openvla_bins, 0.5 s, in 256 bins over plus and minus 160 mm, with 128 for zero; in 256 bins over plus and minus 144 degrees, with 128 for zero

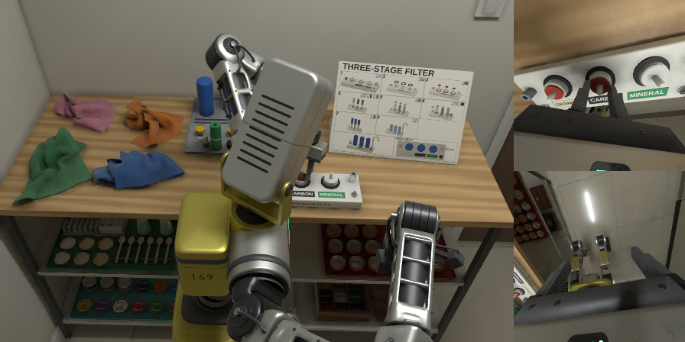R 263 234 955, -1 72 69, -1 69 -72, 110. L 134 10 1471, -9 82 57, 89 33 -32, 32. Base. Camera 1938, 1 -72 -69

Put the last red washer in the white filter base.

128 128 128 128 128 128 255 128 120 120 128 128 128 108 128 128 128
